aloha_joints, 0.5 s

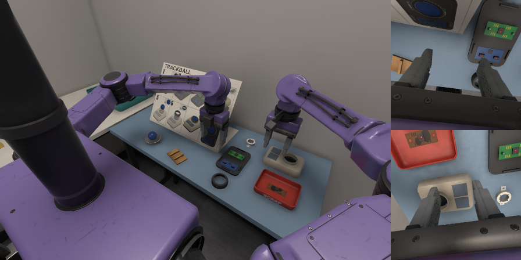R joints 116 39 69 87 -36 -106 80, 551 -196 911, -1 -1 -100, 4 100 -1, 52. L joints 101 20 90 90 -43 -114 -75, 489 14 901, 1 0 -100, -6 -100 0, 72. Torso joints 617. Base. Camera 15 -242 1348, 65 46 -61, 57 -82 -2
[1.756, 0.355, 1.567, 1.576, -0.750, -1.987, -1.317, 0.77, 2.017, 0.681, 1.205, 1.520, -0.634, -1.855, 1.398, 0.55, 0.617, 0.000, 0.000, 0.000]

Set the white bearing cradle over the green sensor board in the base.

[1.790, 0.718, 1.593, 1.752, -0.655, -2.110, -1.427, 0.77, 1.811, 0.181, 1.250, 0.861, -0.630, -1.844, 1.269, 0.55, 0.617, 0.000, 0.000, 0.000]
